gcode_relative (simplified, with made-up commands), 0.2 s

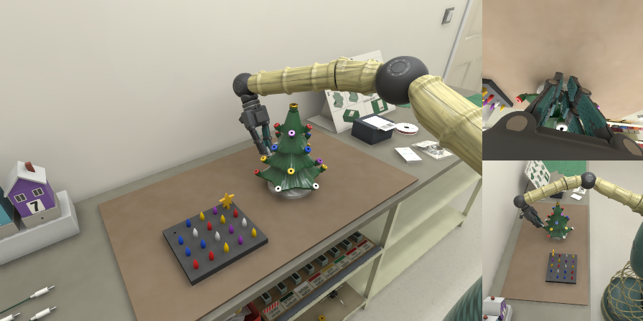R 874 -86 944, -50 -4 -86, -5 -100 8, 12. Base. Camera 126 377 1466, 76 -37 -54, -47 -88 -5

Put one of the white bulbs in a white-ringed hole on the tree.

G91 G1 X0.2 Y0.9 Z0.0 A0.0 B0.0 C0.0 S24.7
